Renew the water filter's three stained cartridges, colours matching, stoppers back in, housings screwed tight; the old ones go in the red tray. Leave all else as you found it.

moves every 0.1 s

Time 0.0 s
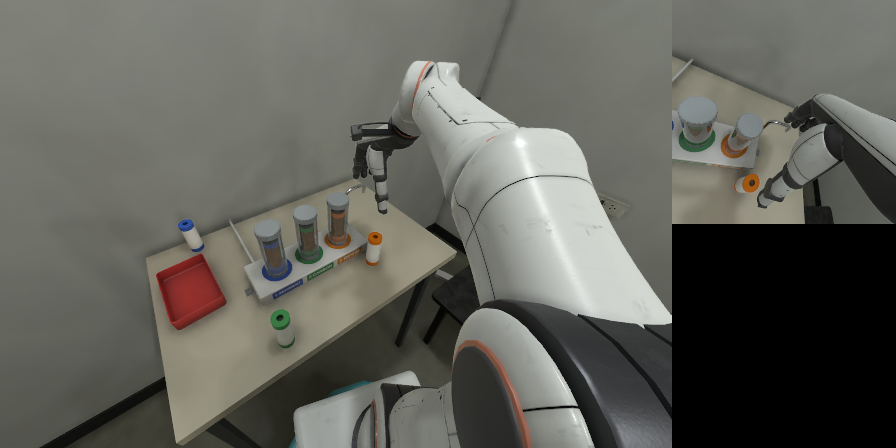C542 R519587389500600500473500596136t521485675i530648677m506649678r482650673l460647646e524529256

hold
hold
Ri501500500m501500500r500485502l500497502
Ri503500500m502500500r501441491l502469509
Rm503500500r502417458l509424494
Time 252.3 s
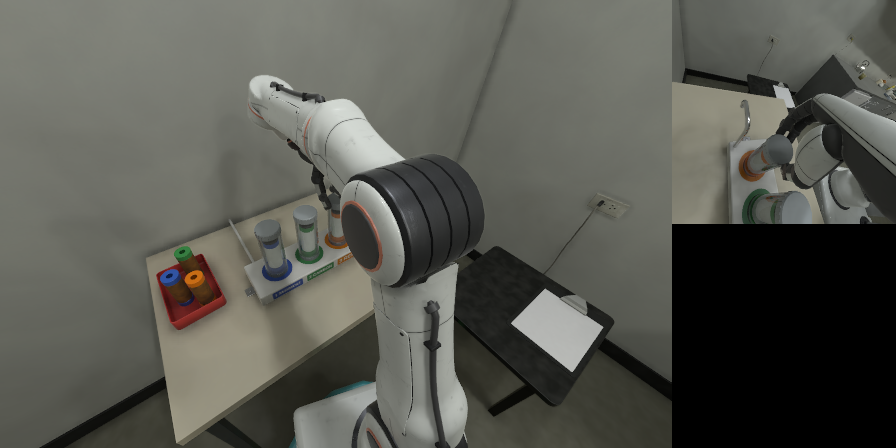C542 R499598391501600502600499496041t499538673i536601678m508599677r486561579l469560572e512532295

R501498502497502502500t506508499i499496499m500496499
R500498501498502502500t500499500i500501500m500501500
R500498501t501499500i500502500m500501500
Rt501498500i500502500m500501500
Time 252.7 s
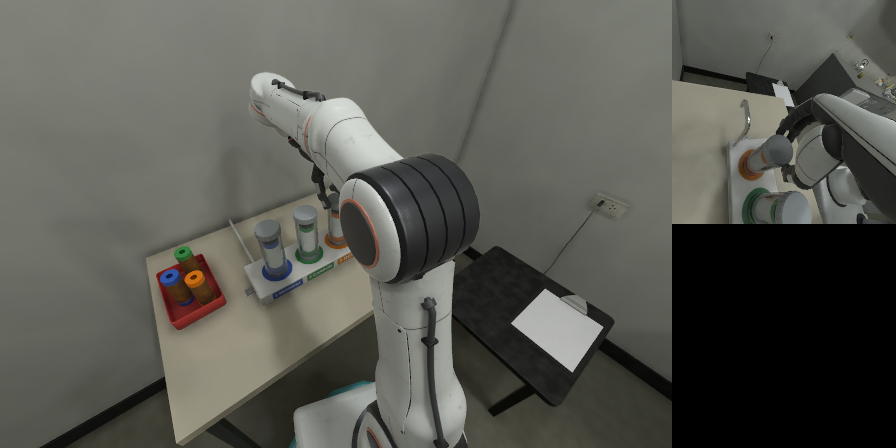C542 R499597391500600501600500494045t497535672i536603678m509601677r486561579l469560572e512533296

R501497500t502498500i500502500m500501499
R501487500499500501500t506493501i500505500m500505500r500499502l500499502
R501476499499498501500t513486502i499510500m500513500l501496504
R503471498499492501500t518484503i498512500m500514501r500497508l501497507
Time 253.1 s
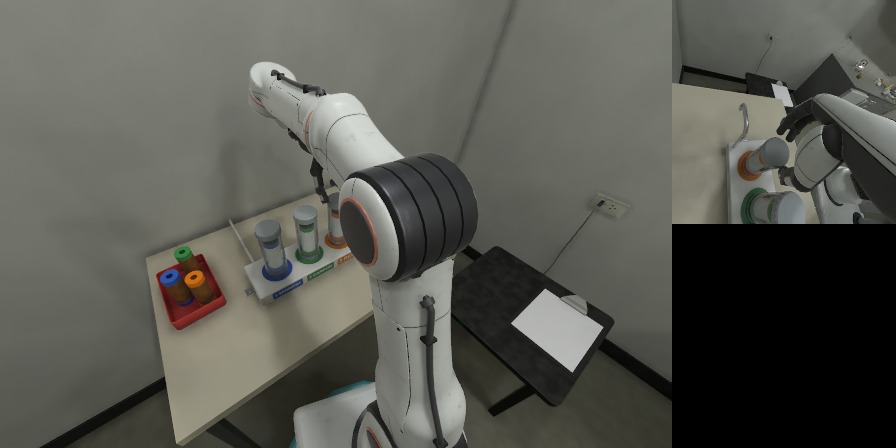C542 R499592391500600500600500495060t504527674i536609678m509608677r486560581l469558574e512533296

R507473496500486500500t515490502i498507500m500508500r500498506l501499504
R513476495500484500500t509497501i499501500m500501500l501499507
R518478493500484500500t504501501r500500503l501499506
R524481491500484500500t502501501
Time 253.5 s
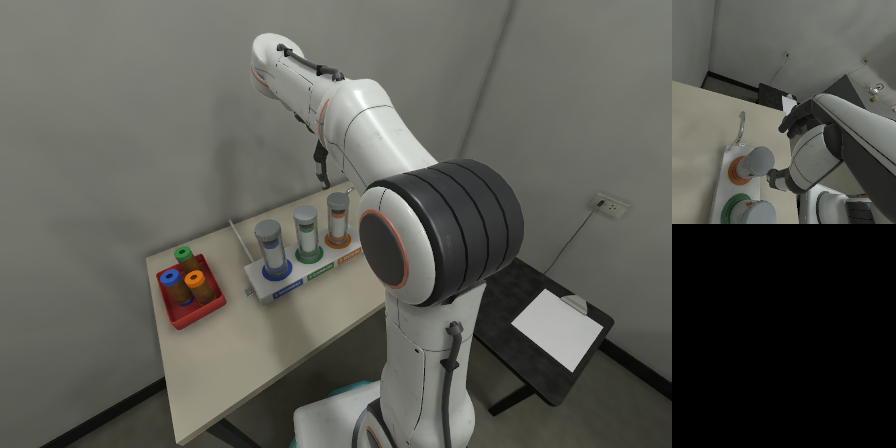C542 R504581389500600499598500518076t520518676i534615678m509615677r486558588l470555582e517530287

R527484489500484500500r500500503
R527488489501487500500r500500503
R524491490501490500500r500500503
R520494492500492500500r500500503
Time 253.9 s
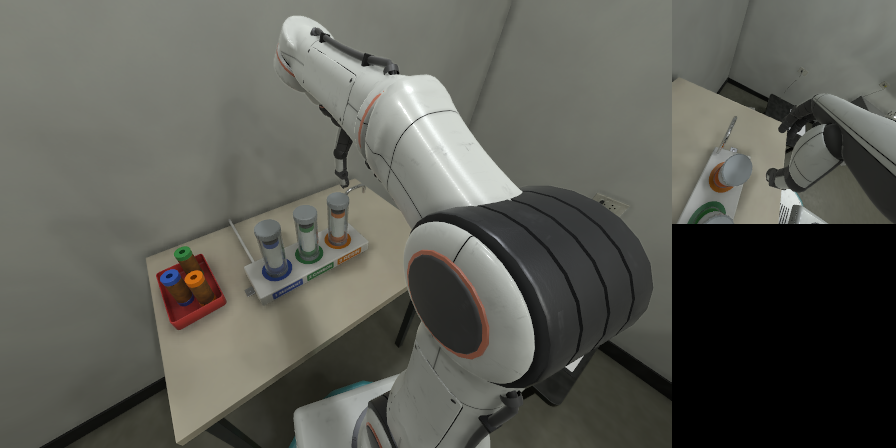C542 R515576385500600499593501538075t521518677i534615678m509615677r486558592l470555584e524528274

R516496494500495500500
R509498497t501500500
hold
hold
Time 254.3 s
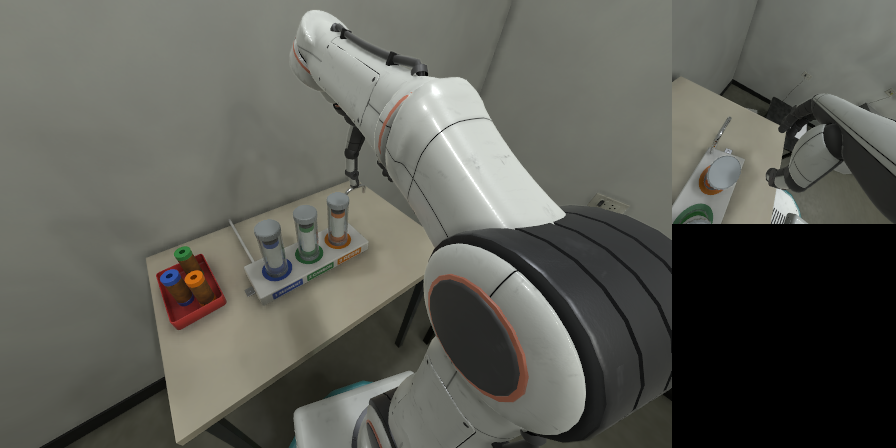C542 R519575384499600499591501542075t521518677i534615678m509615677r486558594l470555584e525528270

hold
hold
hold
R500500499500499500500
hold
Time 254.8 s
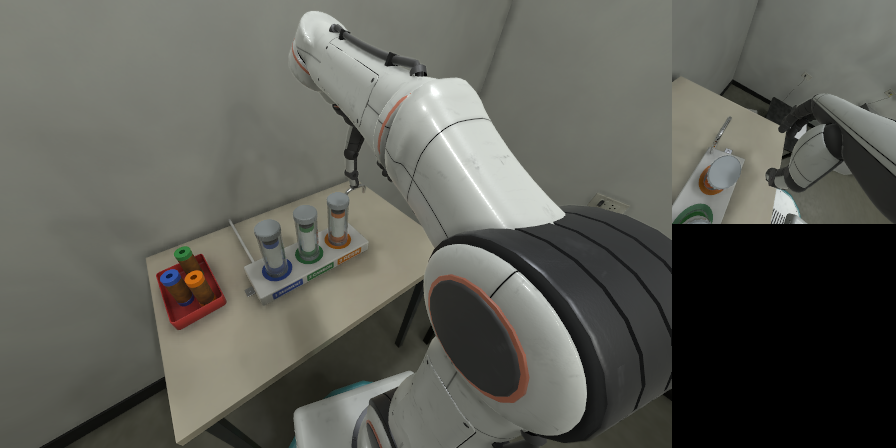C542 R519575384500600499591501542075t521518677i534615678m509615677r486558594l470555584e525528270

hold
hold
hold
hold
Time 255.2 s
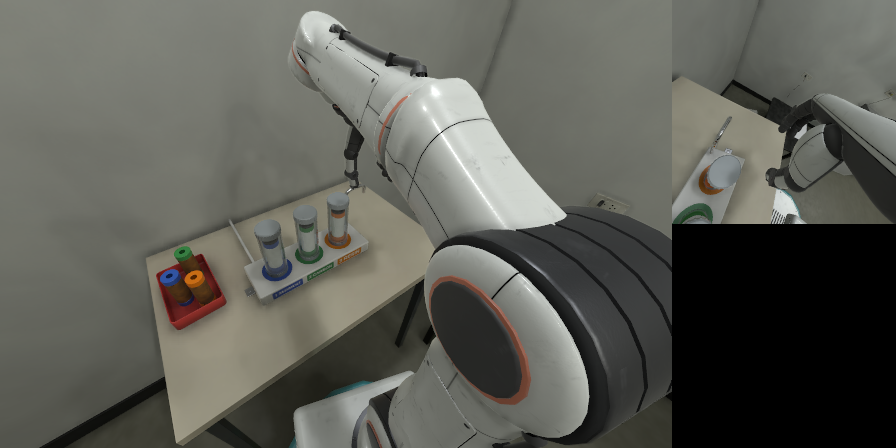C542 R519575384500600499590501543075t521518677i534615678m509615677r486558594l470555584e525528270

hold
hold
hold
hold
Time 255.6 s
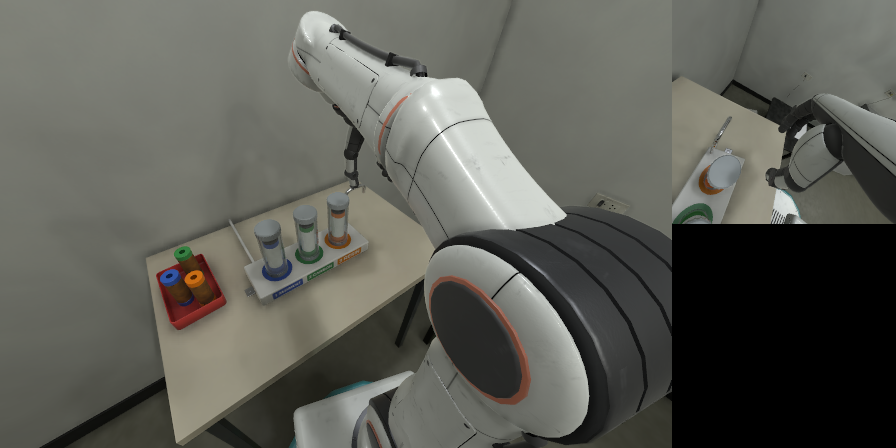C542 R519575384500600499590501543075t521518677i534615678m509615677r486558594l470555584e525528270

done
